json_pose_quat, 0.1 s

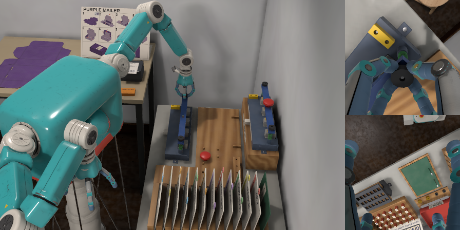R 281 -248 401, 0 0 -100, 79 62 0, 126, tips 0 -73 123, 72 0 123, 0 72 123, -72 0 123. L 158 681 111, -1 1 -100, -36 93 1, 20, tips 0 16 122, 16 0 122, 0 -18 122, -17 0 122. Base. Camera 896 -935 1388, -35 70 -62, 89 45 1
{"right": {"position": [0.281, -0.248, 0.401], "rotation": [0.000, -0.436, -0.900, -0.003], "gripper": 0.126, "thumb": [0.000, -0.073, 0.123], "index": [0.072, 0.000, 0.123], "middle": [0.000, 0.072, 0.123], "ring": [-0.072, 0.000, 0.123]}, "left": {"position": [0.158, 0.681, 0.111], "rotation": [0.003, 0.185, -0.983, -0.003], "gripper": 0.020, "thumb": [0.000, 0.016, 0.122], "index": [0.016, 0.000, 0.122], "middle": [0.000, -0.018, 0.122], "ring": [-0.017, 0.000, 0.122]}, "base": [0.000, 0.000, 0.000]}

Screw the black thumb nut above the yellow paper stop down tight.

{"right": {"position": [0.282, -0.248, 0.401]}, "left": {"position": [0.159, 0.681, 0.111], "rotation": [0.003, -0.047, -0.999, -0.004], "gripper": 0.006, "thumb": [0.000, 0.004, 0.116], "index": [-0.005, 0.002, 0.110], "middle": [0.000, 0.002, 0.112], "ring": [0.003, 0.002, 0.111]}}
